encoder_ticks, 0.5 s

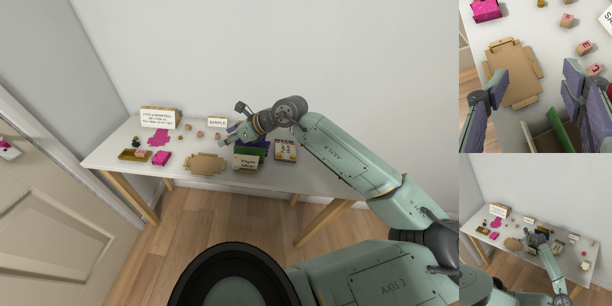R joints 79 90 -70 125 -66 60 -16, 668 42 144, 35 65 -67, 88 -47 1, 60. Torso joints 571. Base. Camera 237 6 503, 70 5 -71, 7 -100 0
2951,3068,1254,3473,1295,2732,1864,60,571,0,0,2048

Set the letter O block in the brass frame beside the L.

3092,3019,1289,3408,1342,2821,1761,60,571,0,0,2048
